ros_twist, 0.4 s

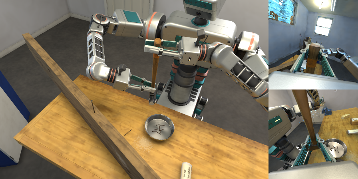R 542 -92 211, -37 87 -32, 92 38 -5, 22. L 562 -112 445, 34 -94 6, -94 -34 3, 30. Camera 1112 94 825, -62 -30 -73, -45 89 1

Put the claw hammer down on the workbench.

right_twist: {linear: {x: 0.000, y: 0.000, z: 0.000}, angular: {x: 0.00, y: 0.00, z: 0.00}}
right_gripper: {position: 0.000}
left_twist: {linear: {x: 0.001, y: 0.000, z: -0.001}, angular: {x: -0.01, y: 0.01, z: 0.00}}
left_gripper: {position: 0.070}
